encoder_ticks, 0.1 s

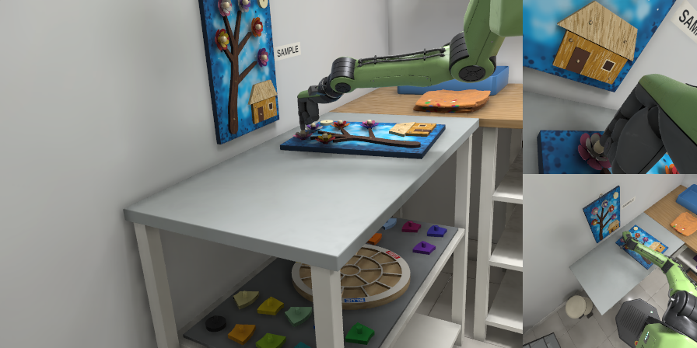R joints 4 44 82 -48 63, 526 -551 53, 29 -18 -94, 62 -72 32, 0, tips 21 44 80, 17 47 124, 6 44 74, -10 40 66. Torso joints 733. Base. Camera 231 766 379, 30 -90 -32, -96 -28 -10
2091,2546,2981,1504,2764,0,21,44,80,17,47,124,6,44,74,-10,40,66,733,0,0,2048

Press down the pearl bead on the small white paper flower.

2095,2539,2963,1519,2757,0,21,44,80,17,48,125,6,43,75,-10,40,66,733,0,0,2048
